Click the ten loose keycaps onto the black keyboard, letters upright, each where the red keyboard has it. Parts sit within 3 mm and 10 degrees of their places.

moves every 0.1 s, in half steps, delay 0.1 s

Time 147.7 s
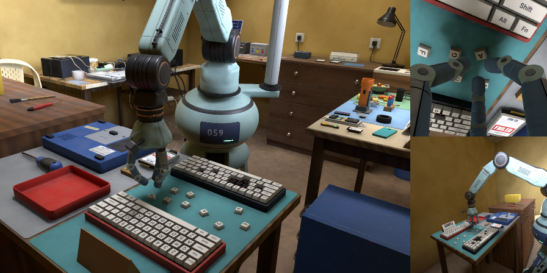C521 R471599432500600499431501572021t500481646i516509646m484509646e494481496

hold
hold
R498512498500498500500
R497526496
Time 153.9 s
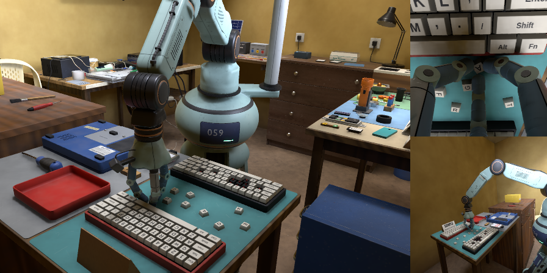C521 R471607425500600500463500593014t500485647i513507647m487507647e493491490

R504500509
R507500513
R507500515
R507500513
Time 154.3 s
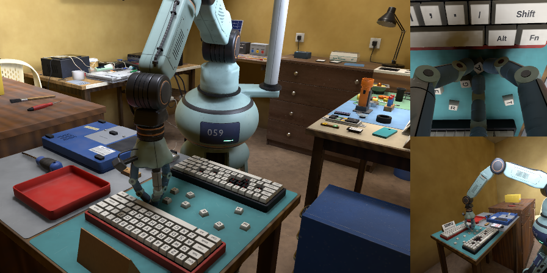C521 R473607427500600500463500593014t500485647i513507647m487507647e494489491

R504500511
Rt500496500i504502500m496502500
R501494504
R500488502
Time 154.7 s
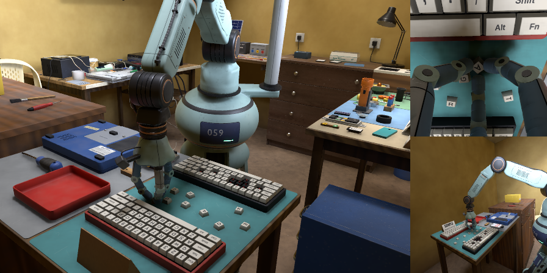C521 R473606429500600500463500593019t500482647i515509647m484508647e494487491

R500484500i502501500
R500484500
R500490500
hold
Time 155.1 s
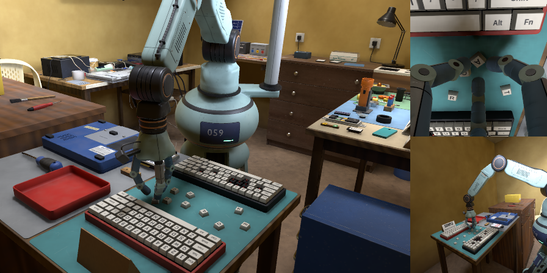C521 R473603429500600500463500593023t500481647i517509647m483509647e494486493

hold
R500506498
R502512498500502500500
R502518498
R500518498500502500500
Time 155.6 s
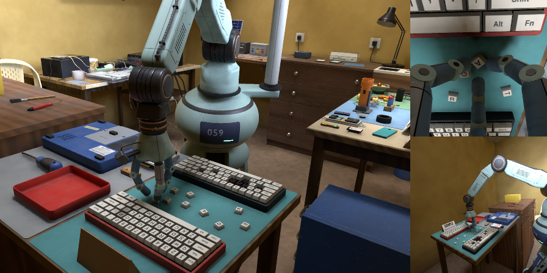C521 R473605429500600500464500593023t500481647i517510647m483509647e494487492

R500514498
R500508500
R500504500
R500502500
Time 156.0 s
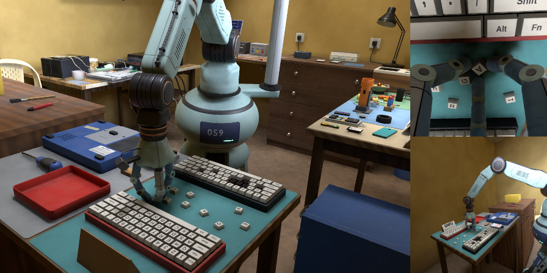C521 R473608428500600500465500594023t500481647i517510647m483509647e494489491

hold
Rt500506500i495497500m505497500
hold
Rt500506500i495497500m505497500
